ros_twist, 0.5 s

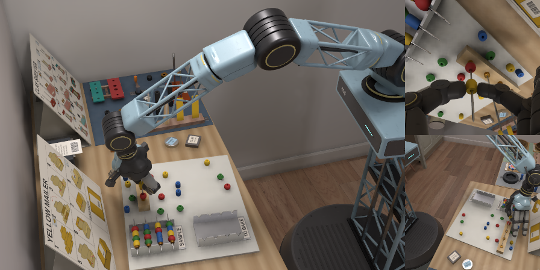R 846 86 100, -17 -22 -96, 64 -76 6, 14, tips 0 -21 158, 30 108 171, 0 16 160, -30 108 171. Camera 841 1237 1228, -12 -76 -63, -99 16 0

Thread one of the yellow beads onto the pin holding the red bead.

twist: {linear: {x: 0.000, y: 0.002, z: -0.041}, angular: {x: 0.00, y: 0.00, z: 0.00}}
gripper: {position: 0.016}
thumb: {thumb_x: 0.000, thumb_y: -0.009, thumb_z: 0.003}
index: {index_x: 0.000, index_y: 0.000, index_z: 0.000}
middle: {middle_x: 0.000, middle_y: 0.012, middle_z: 0.004}
ring: {ring_x: 0.000, ring_y: 0.000, ring_z: 0.000}
